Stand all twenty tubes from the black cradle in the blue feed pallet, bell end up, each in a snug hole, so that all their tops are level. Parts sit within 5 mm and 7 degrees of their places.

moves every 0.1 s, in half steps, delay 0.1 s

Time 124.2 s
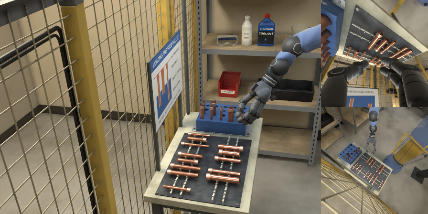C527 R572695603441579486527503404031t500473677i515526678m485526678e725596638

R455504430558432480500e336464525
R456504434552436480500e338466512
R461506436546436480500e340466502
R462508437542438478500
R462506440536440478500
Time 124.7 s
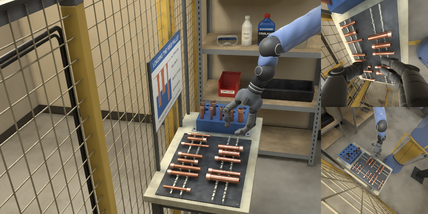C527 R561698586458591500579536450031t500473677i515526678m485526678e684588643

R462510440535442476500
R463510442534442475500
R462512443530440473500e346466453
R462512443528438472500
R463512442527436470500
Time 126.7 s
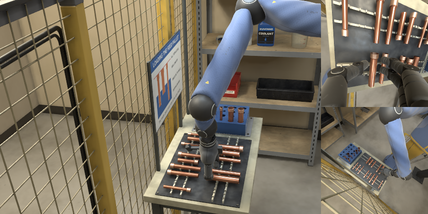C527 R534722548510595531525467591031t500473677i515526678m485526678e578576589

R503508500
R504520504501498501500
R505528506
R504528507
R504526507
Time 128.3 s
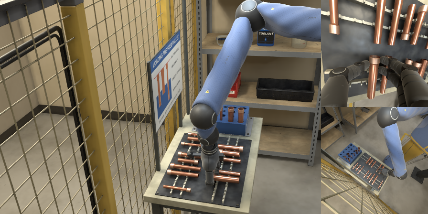C527 R535732551509594532524467591025t500476677i515523679m485522678e578583590

Rm500499500
Rt500510497i500493499m500495498
Rt500519493i500486496m500489495
Rt500525490i500481494m500483493
hold
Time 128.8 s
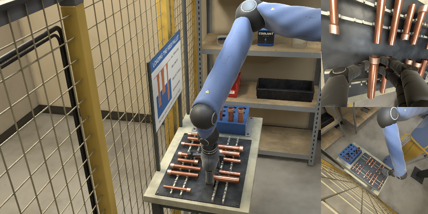C527 R535732551509594532524467591022t500477676i515522678m485519678e578583590

hold
Ri500481493m500483493
R501498499t500521491
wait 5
R500490497
R500480497
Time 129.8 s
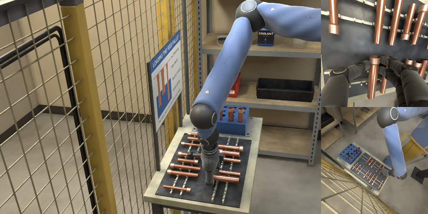C527 R535732551509594532524467591020t500478676i515522678m485519678e578583590

R500464497
R500450497
R503442503500508506500
R509444513499522511500
R514448528499540523500
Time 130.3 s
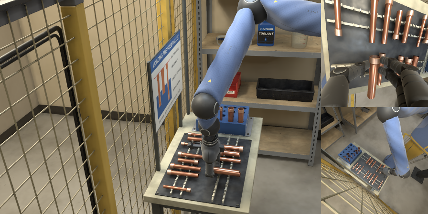C527 R535721552507595531529468590020t500478676i515522678m485519678e581576593

R519448539496558534500
R525450551492572542500e594466582
R527452556488582546500e608468586
R526456555484586547500e620492591
R524462556481584544500e634510594
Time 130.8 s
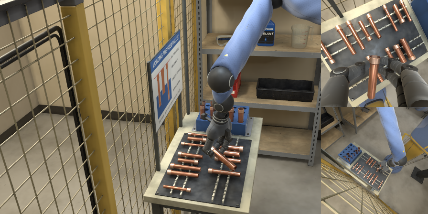C527 R540709565491596525583493556020t500478676i515522678m485519678e602568611

R526468555477582543500e636520584
R526470555474580540500e646524581
R524470554470578538500e649534572
R524474554466578537500e651538562
R522474553462576535500e657542554
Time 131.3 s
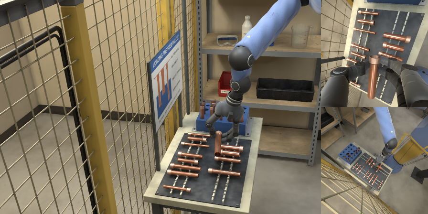C527 R546701580471594516593532482020t500478676i515522678m485519678e637572632

R522474553460574533500e659546544
R523476555456574532500e661550535
R523478555453574532500e665548523
R524478556448574531500e659550515
R525478561439576531500e664550505
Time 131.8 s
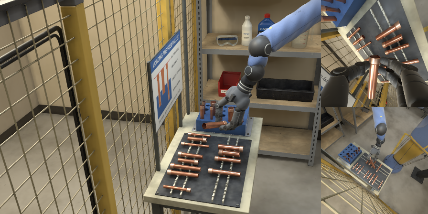C527 R551695595452588507546532417020t500478676i515522678m485519678e676582642

R525476566433578531500e662548496
R524478568426578529500e651546487
R524478568422576527500e635538480
R524480568418572526500t500520492i500480492e621530476
R524482571413568523500e605522475
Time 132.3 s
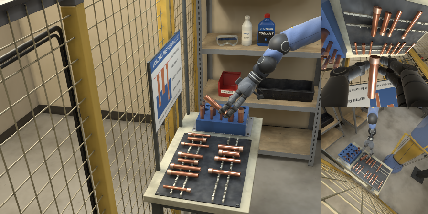C527 R557689613433574496475472407020t500478676i515522678m485519678e714593641

R522484569408564521500
R522486569406560518500
R522486569403554518500
R518488567403548515500
R517490566402542511500
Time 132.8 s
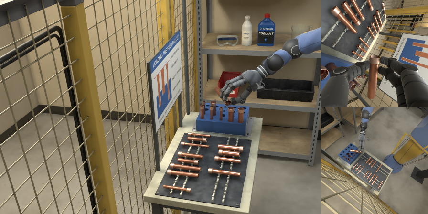C527 R563685632417553483450415484020t500478676i515522678m485519678e735598635

R513492561405534508500
R513496559409528507500e496514501
R510498556412524507500
R506500554416518506500
R503506551418512505500
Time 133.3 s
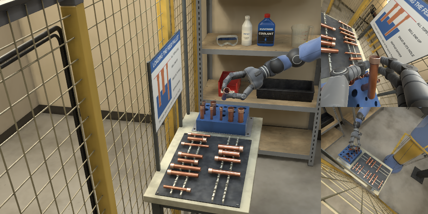C527 R566684649408529472460435565020t500478676i515522678m485519678e737602634

R499508550420508505500
R495516545426504505500
R490524539436500507500
R487532525454500506500
R490536512473500506500
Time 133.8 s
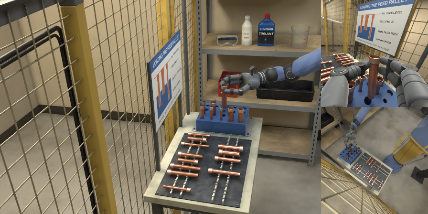C527 R565688662407505464464488592020t500478676i515522678m485519678e727616636

R494532503
R497524497
R499510496
R499502496
hold
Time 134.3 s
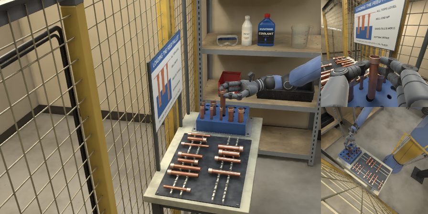C527 R564694663407500464464495593020t500478676i515522678m485519678e721625635

hold
R500498497497500500500e497522494
R500500497494500500500e499528493
R502504496e496530493
R500506494499500501500e495526494
R500506497e495524494
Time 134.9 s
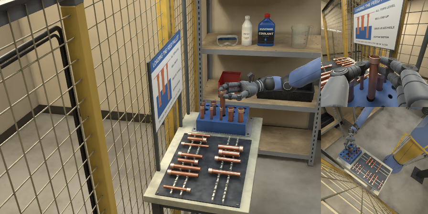C527 R564695663407499464464497593020t500478676i515522678m485519678e722628634

R500510497e495524494
R500514497e492526494
R500522494e490532492
R499528496e486540491
R499536496e489544488
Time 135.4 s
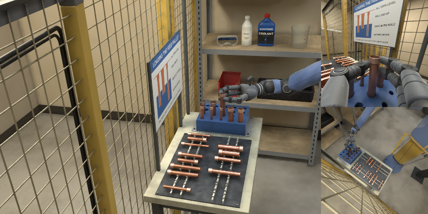C527 R564700663407499464464497593020t500478676i515522678m485519678e721633633

R500536497e488546487
R500534497e489546485
R500526497e491538487
R500520497i500479491e491532490
R499512496e496526490
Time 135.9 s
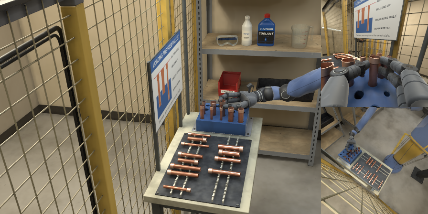C527 R564710663407499464464498593020t500478676i515522678m485519678e720642630

R499506496
R502500496
R500498497
hold
hold
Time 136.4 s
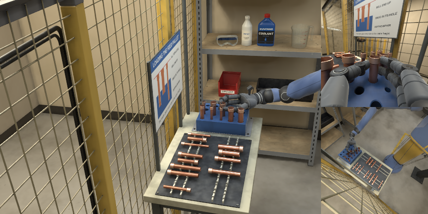C527 R564712663407499464464497593020t500478676i515522677m485519678e720645629

R500496497
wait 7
Rt500518493i500480492m500484494
Rt500509497i500490496m500492497
Rt500499500i500501500m500500501
Rt500499500i500502500m500502500
Rt500498500i500503500m500503500
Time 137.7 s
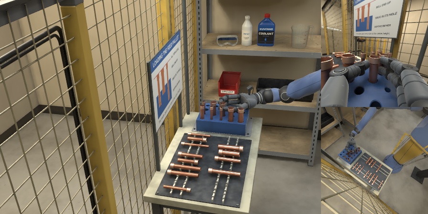C527 R564712663407499464464497593023t500476676i515523678m485520678e720645629

Rt500497500i500503500m500503500
Rm500502500
Ri500501500m500504500
hold
R507496499t500499500
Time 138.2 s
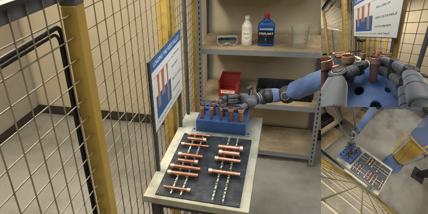C527 R564712663407499464464497593030t500473676i515526678m485524678e720645629

R517494504
R527490508
R534484510
R536476510507500502500
R535468509517502501500
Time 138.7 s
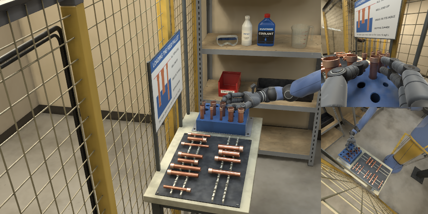C527 R570710665407499464464497593031t500472676i515526678m485526678e723643629

R531456501538502503500
R529446496564502504500
R520444487579500504500
R514448477586496503500
R507454469588494501500
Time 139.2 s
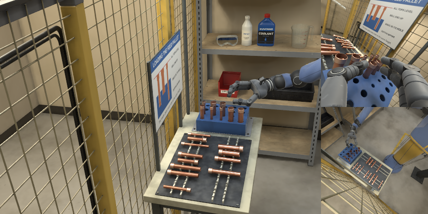C527 R576699665406512469467451581031t500472676i515526678m485526678e734625631

R502460466586490500500
R498466462586486500500
R495468459589482497500
R492474456591478496500
R488476451591472493500
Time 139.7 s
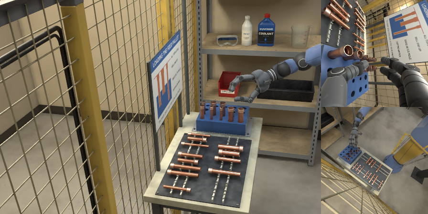C527 R576691656409534478462409517031t500472676i515526678m485526678e744609630

R487480447591468490500
R484484444593464489500
R482488441594458487500
R479490438596452483500
R478494434596446480500e461498517
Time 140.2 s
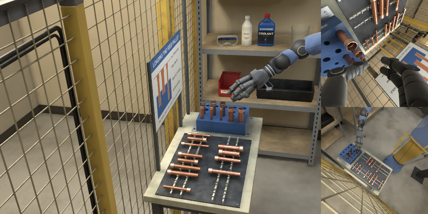C527 R572689642418556489465435433031t500472676i515526678m485526678e745604630

R475498431596440478500e447498522
R474500429590434475500
R472504428586430470500
R471506426584428467500
R470510425580424466500
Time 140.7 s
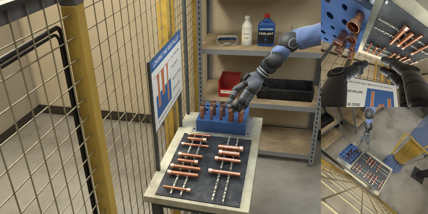C527 R566690625435576502513514402031t500472676i515526678m485526678e731604636

R468514423575420461500e358504529
R468516423570418458500e342492525
R468516429562418455500
R469518431553420454500
R471520432547424454500
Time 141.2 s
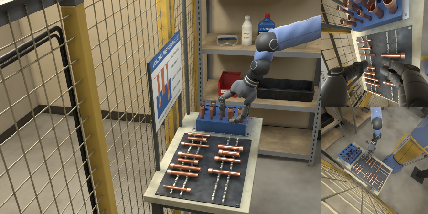C527 R559695607457589515580545461031t500472676i515526678m485526678e695604643

R472522434542424454500
R472522436538426452500e331482478
R475526439532428455500e344478469
R474526442526432455500e350462463
R476528446522434456500
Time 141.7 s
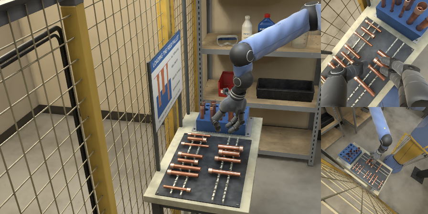C527 R553702592479594526593510536031t500472676i515526678m485526678e653600638

R476532446519432453500
R476534446515432451500
R477536451512438454500e359422422
R481540461509446459500e372414416
R487538477506460471500e406432429
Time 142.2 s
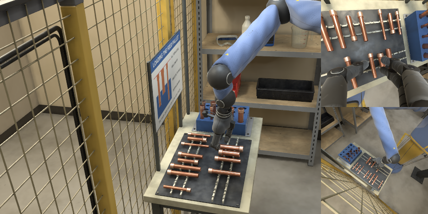C527 R547712579500594534551470581031t500472676i515526678m485526678e615586622

R493538493502476482500e440466452
R501534504498490491500e469476472
R502530509e485490487
R503518506
hold
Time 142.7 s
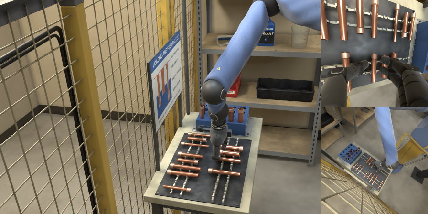C527 R546722579506593536533464587031t500472676i515526678m485526678e598575609

hold
hold
hold
hold
R501498499
R501500499
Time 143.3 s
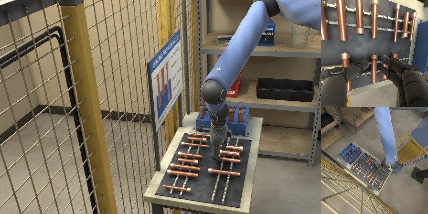C527 R546722579506593535534465587031t500472676i515526678m485526678e599575610

hold
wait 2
Rt500504500i500496500m500496500
hold
Rm500497500
hold
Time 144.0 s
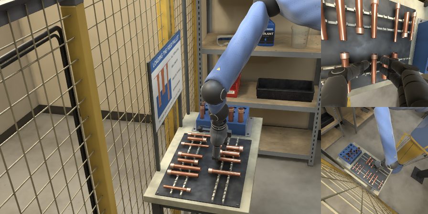C527 R546722579506593535534465587026t500475676i515524678m485524678e599575610

hold
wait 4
R503508500503500500500
R504520504
R504528507501500501500
R502528509
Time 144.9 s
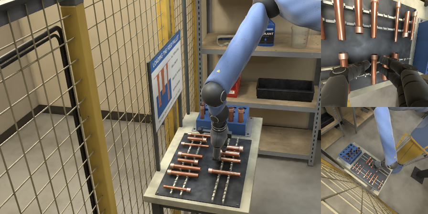C527 R546724580506593536534464587024t500476676i515522678m485523678e598577610

R502524509
R503520506
R503516503
R501510501
R500504500
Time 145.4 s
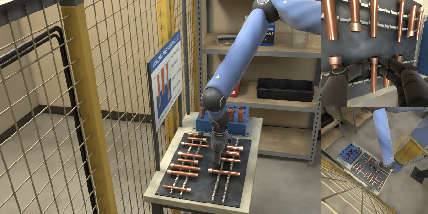C527 R547731582506593536534464587024t500476676i515522678m485523678e599582611

hold
hold
hold
Rt500504500i500496500m500495500
hold
Rt500504500i500496500m500495500
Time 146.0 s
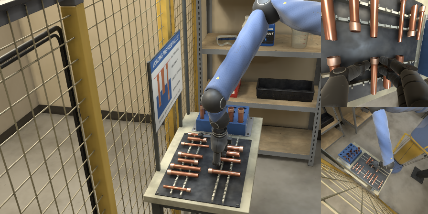C527 R547732583506593536534464587021t500478676i515521678m485521678e599583611

Rt500499500i500501500m500495500
Rt500504499i500497499m500497499
Rt500512495i500491497m500491496
Rt500520492i500485495m500486494
Rt500521491i500485494m500484493
R500490497i500485494
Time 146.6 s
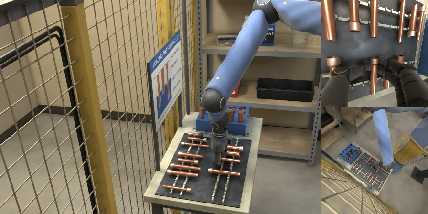C527 R547732583506593536534464587015t500481676i515519678m485517678e599583611

R500478497i500484494
R501462499
R503452497500502500500
R506446503498512507500
R508448512498526518500
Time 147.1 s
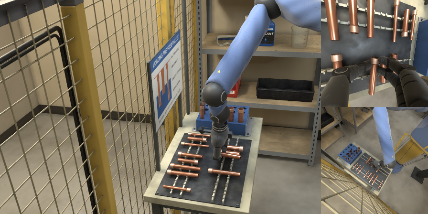C527 R547725583505593536535465587014t500481676i515519678m485516677e600578612

R517452525494546529500
R525452534490564542500e607488567
R528452540485576549500e635494577
R529458541481582550500e647508575
R528464542476582548500e650522567
